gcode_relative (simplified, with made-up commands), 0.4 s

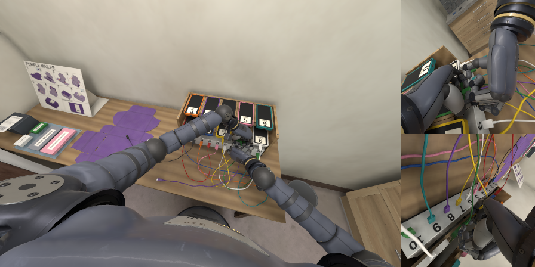R 494 -98 108, 96 -12 -26, 0 91 -42, 29, tips 16 16 107, 16 77 108, 6 44 74, -10 40 66, -21 39 60. L 501 -101 99, -6 -6 -100, -13 99 -5, 2, tips 17 -34 107, 19 -57 110, 7 -45 62, -10 -44 56, -22 -42 51. Base. Head 14 55. Camera 120 17 691, 56 14 -82, 24 -97 0

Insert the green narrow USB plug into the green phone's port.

T1 G91 G1 X0.0 Y0.0 Z0.0 A0.0 B0.0 C0.0 S29.8
T2 G91 G1 X0.0 Y0.0 Z0.0 A0.0 B0.0 C0.0 S15.9
T2 M100 (thumb) 0.3 8.2 0.7
T2 M100 (index) -1.4 -11.3 -0.8
T2 M100 (middle) 0.0 1.0 4.6
T2 M100 (ring) 0.1 1.7 4.2
T2 M100 (little) 0.2 2.0 2.1
